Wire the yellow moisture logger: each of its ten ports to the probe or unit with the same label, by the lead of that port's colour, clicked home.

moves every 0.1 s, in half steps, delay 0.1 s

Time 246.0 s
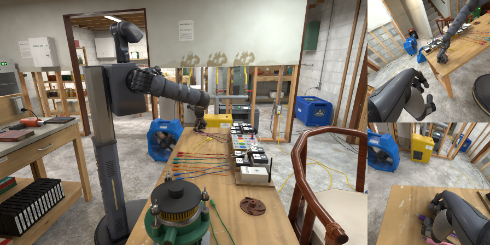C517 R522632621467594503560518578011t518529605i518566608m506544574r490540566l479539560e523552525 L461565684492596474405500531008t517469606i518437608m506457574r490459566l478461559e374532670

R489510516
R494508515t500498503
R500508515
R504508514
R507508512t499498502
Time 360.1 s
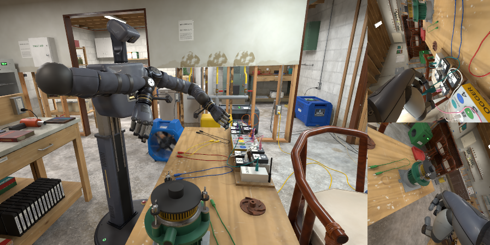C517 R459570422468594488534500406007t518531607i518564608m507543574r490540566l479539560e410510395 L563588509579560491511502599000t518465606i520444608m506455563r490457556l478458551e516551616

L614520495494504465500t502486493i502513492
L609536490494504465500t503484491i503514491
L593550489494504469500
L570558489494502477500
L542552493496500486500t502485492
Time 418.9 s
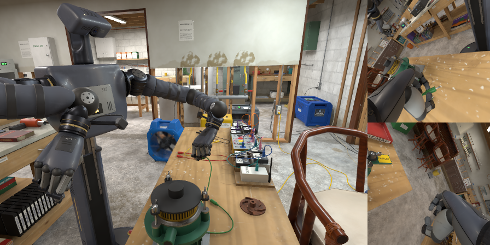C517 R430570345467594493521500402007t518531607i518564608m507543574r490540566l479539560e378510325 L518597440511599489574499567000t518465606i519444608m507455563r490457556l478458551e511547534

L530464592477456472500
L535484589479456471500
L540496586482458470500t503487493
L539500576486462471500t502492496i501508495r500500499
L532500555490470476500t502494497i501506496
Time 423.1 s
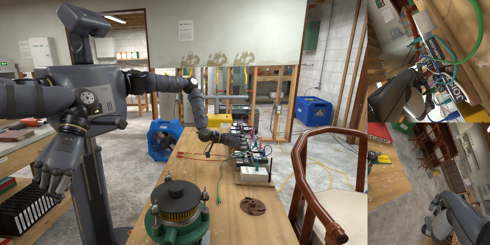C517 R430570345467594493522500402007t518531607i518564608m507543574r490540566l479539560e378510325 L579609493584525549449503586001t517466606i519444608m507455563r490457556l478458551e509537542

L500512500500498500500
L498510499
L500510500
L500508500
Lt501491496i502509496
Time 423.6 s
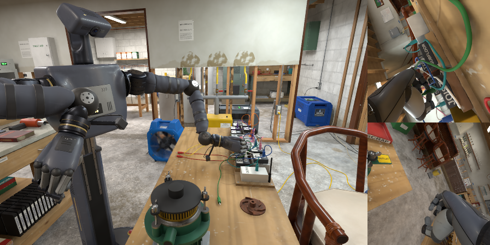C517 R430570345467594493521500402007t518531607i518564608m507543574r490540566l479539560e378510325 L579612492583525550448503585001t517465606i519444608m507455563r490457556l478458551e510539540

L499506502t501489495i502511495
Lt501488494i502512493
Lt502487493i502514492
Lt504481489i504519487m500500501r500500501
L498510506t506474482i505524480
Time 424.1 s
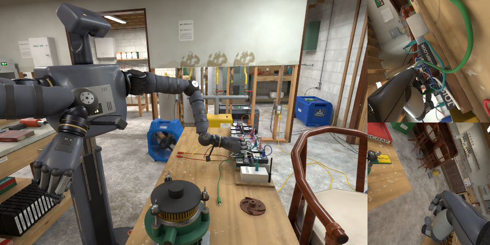C517 R430570345467594493521500402007t518531607i518564608m507543574r490540566l479539560e378510325 L579612492583525549448504585000t516465606i520444608m507455563r490457556l478458551e510539540

L498514508i505525480
L498518508
L496520505m500500499r500500499
L494524507
L496528507
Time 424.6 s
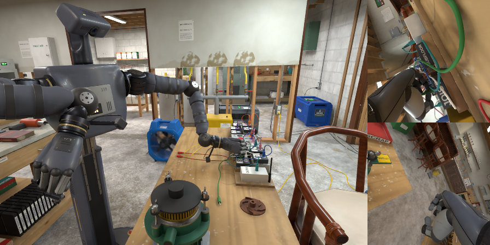C517 R430570345467594493521500402007t518531607i518564608m507543574r490540566l479539560e378510325 L578614493583524549448504585000t516464606i519444608m507455563r490457556l478458551e510540539

L498530508
L498530508
Lt507474482i507526479
L496518505
L499508504
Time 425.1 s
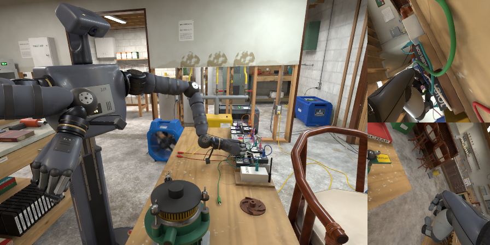C517 R430570345467594493521500402007t518531607i518564608m507543574r490540566l479539560e378510325 L578615493583524549448505585000t515463606i518444608m507455563r490457556l478458551e511541538

L501502502
L501502502
hold
hold
L499502502500500500500t505475482i506525480m500500501
L498500499t504484491i504516489m500501504r500501503l501502502
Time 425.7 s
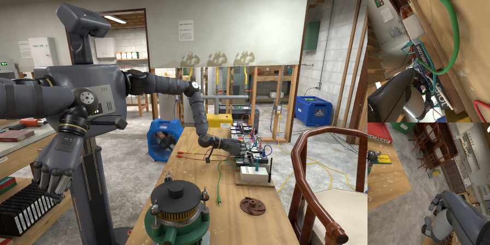C517 R430570345467594493522500402007t518531607i518564608m507543574r490540566l479539560e378510325 L578615493583525549448504585000t516463606i518444608m507455563r490457556l478458551e510540539

L496496499t502498498i500501497m500502508r500501504l501503504
L491488495t501506501i499493499m500500506r500502508l501502507
L482468491t501507502i499493499m500500504r500501504l500501506
L471444485498498501500i499493500m500500502e492474521
L459428482496494507500t501502500i500498500m499500502r500500502e488466528
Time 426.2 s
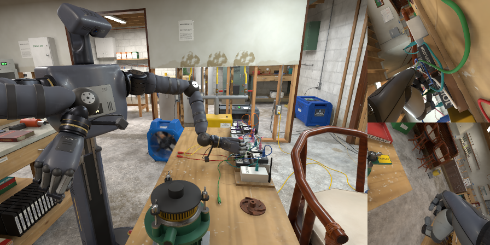C517 R431570345467594493522500402007t518531607i518564608m507543574r490540566l479539560e378510325 L576612492583525549448504586005t517468607i518439607m507456570r490459563l479461557e509539541

L449420475492490514500t500500499m499500504l501500501e485466529
L439426468483482524500t500499499i500501500
L431438459478476531500m500500502r500500502
L429458450475472535500
L434476441471472535500i500501500
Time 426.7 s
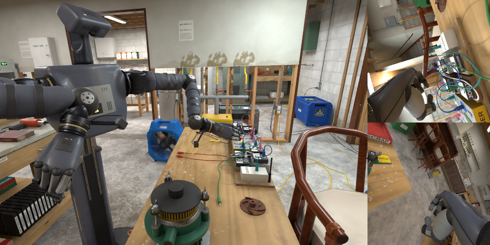C517 R430570345467594493521500402007t518531607i518564608m507543574r490540566l479539560e378510325 L561593484570546555437504577008t518469607i518436608m506457574r490459565l479461559e507531547

L442488433467470534500
L448494427466470532500e536496440
L453496424464472529500
L460496422463472527500
L463500420461470526500
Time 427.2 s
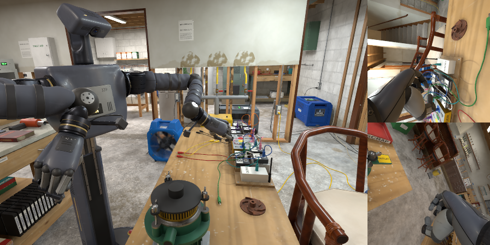C517 R430570345467594493522500402007t518531607i518564608m507543574r490540566l479539560e378510325 L544590465536579549418502557008t518469607i518437608m506457574r490459566l479461559e515530533

L466508422460470524500
L471528421458472521500
L474548418457474519500e509532455
L474566418454472514500e505542456
L476578418455472512500e500554458
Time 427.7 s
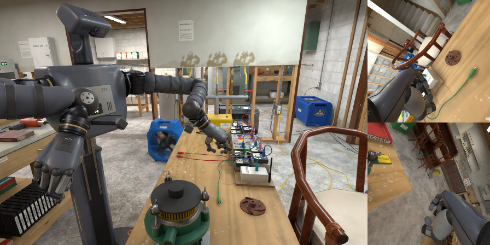C517 R430570345467594493522500402007t518531607i518564608m507543574r490540566l479539560e378510325 L533597441506598519405500532008t518469607i518437608m506457574r490459566l479461559e519536520

L477584421455474510500
L480582424457474506500
L485572437463478504500
L488558455473484500500
L495538476484492499500
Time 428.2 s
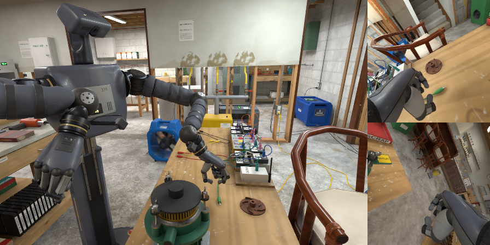C517 R430570345467594493522500402007t518531607i518564608m507543574r490540566l479539560e378510325 L527619419498598480400499507008t518469607i518437608m506457574r490459566l479461559e517553508

L499518489492498500500
L501506498
hold
hold
hold
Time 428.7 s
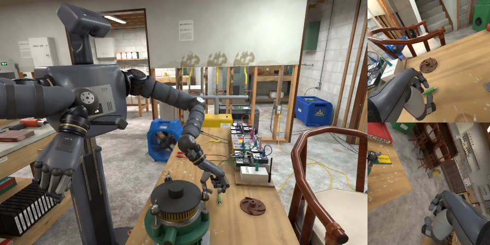C517 R430570345467594493522500402007t518531607i518564608m507543574r490540566l479539560e378510325 L527624415499596472400500503008t518469607i518437608m506457574r490459566l479461559e516558507

L504506501t500503500i500498500e503494497
L507512504
L515516506t500502500
L521520508
L517522507501502498500
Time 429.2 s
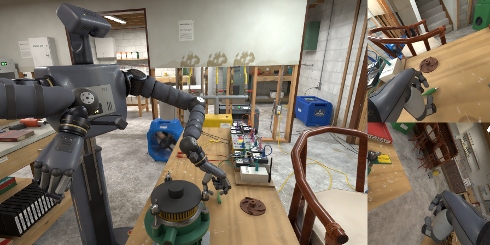C517 R430570345467594493522500402007t518531607i518564608m507543574r490540566l479539560e378510325 L530628416499596472400500504011t517472607i518435608m506456574r490459566l479461559e516558507

L509524505
L504524501
L502520501
L500516500
L498512499
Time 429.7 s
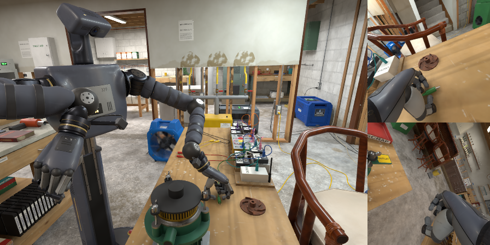C517 R430570345467594493522500402007t518531607i518564608m507543574r490540566l479539560e378510325 L531633416499596473400501504011t517472607i518435608m506456574r490459566l479461559e515560507

L498506499
hold
hold
Lt500495500i500505500
hold
Li500505500
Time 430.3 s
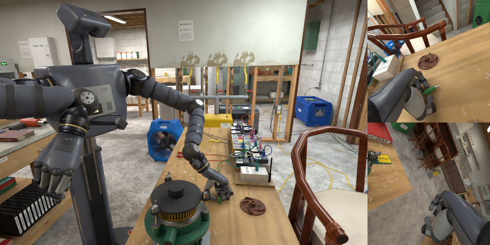C517 R430570345467594493522500402007t518531607i518564608m507543574r490540566l479539560e378510325 L531634416499596472400501504008t518469606i518437608m506456574r490459566l479461559e514561507

Li501505500
Li501505500
Lt500499500i501505500
Lt500500499i500502498
Lt501494497i501507496m500500498r500500498l500500498
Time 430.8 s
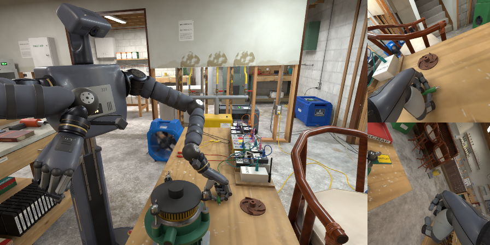C517 R430570345467594493522500402007t518531607i518564608m507543574r490540566l479539560e378510325 L531634416499596472400501504002t518467606i519443608m506457574r490459566l479461559e514561507

Lt501488493i502511492m500500497r500500497
Lt501486493i502512493m500500497l501500497
Lt501490496i502510496m500500497r500500497
Lt500495498i500506498m500500497r500500497l501500497
Lm500500497
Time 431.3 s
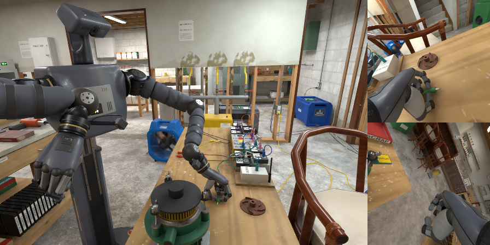C517 R430570345467594493522500402007t518531607i518564608m507543574r490540566l479539560e378510325 L531634416499596472400501504000t517465605i522444607m506456570r490459562l480461556e514561507

Lt501493497m500500497r500500497l500500498
Lt501494497m500500497l500500498
L499498502t502492496i501508496m500500497r500499497l500500498
L499494502t502490495i502509495m500500497l500499498
L500478506502500501500t501494497i501506497r499499498
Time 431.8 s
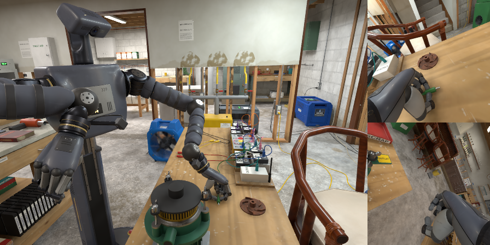C517 R430570345467594493522500402007t518531607i518564608m507543574r490540566l479539560e378510325 L531634417499596473400500504000t518465606i519444608m506456565r491459558l479461553e514561507

L501454517506502500500m500499498r499499498e513468514
L501434540515504498500l500499499
L501420567523506498500t501493497i501507496m500499499r500499499
L503414590532508499500r500499499l500499499
L505412606538510497500t501492496i502508495
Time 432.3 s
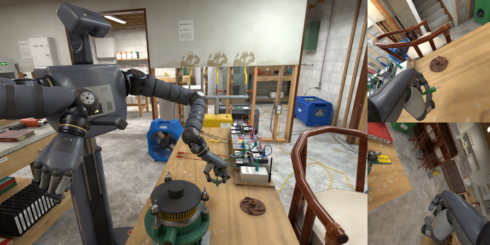C517 R430570345467594493521500402007t518531607i518564608m507543574r490540566l479539560e378510325 L531618428500599486400501508001t518465606i519444608m506455563r490458556l478459551e517552513

L508412610541510495500t501490495i502510494e498434564
L510414611541510495500t501489494i502511494e492436564
L511418612541510495500t502487493i502512493e484446564
L513426612540508493500t502486492i503513492e477452566
L518444611540508493500
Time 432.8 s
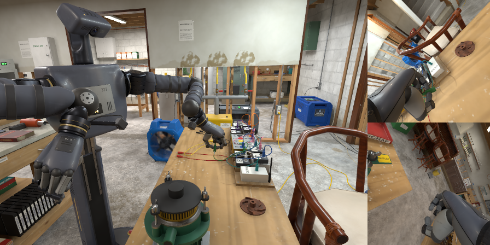C517 R430570345467594493521500402007t518531607i518564608m507543574r490540566l479539560e378510325 L534593463506596526402502518000t518465605i520444607m506455563r490457556l478459551e514532536

L520468610540510493500t502485492i502514491
L525486609540510491500i503514492
L531496609541510489500t501489495i502510495r500499500
L536502606539510488500t501491496i502509496
L541504601537510488500t501493497i501507496
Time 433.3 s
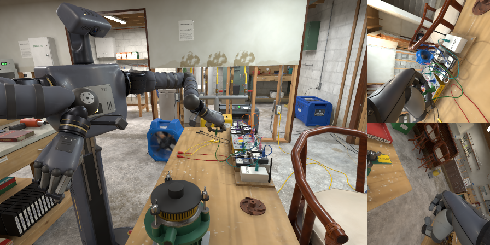C517 R430570345467594493522500402007t518531607i518564608m507543574r490540566l479539560e378510325 L542588495518579558404502528000t518465606i519444608m506455563r490457556l478459551e503528552

L551506598537510486500i501508496
L561504592537510486500t501491496i501509495
L572506581537510486500t501489495i502511494
L586510569536510483500t502487494i503512493
L596520551536510483500t502486493i503513492
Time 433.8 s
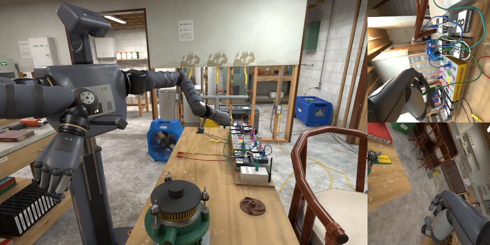C517 R430570345467594493522500402007t518531607i518564608m507543574r490540566l479539560e378510325 L558588518532554578407502537000t518465606i519444608m506455563r490457556l478459551e496527559

L602538527534510483500t502485492i503514491
L593552508527510485500e550530444
L570558497520508489500
L544546492513506491500
L516530494
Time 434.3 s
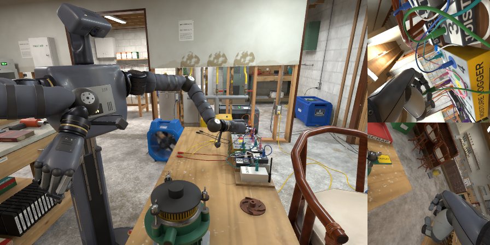C517 R431570345467594493522500402007t518531607i518564608m507543574r490540566l479539560e378510325 L582599525543526586410502544000t518465606i519444608m506455563r490457556l478459551e505533548

L503514497t501487493i502514492
Lt501491496i502510495
L501502498500500500500t500493497i501508496
hold
hold
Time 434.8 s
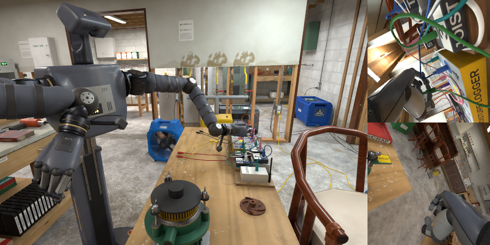C517 R430570345467594493521500402007t518531607i518564608m507543574r490540566l479539560e378510325 L584602524544525586411503545000t517465606i520444608m506455563r490457556l478459551e507536545

hold
L498506499
L500516500
L501528498
L501536496498500499500
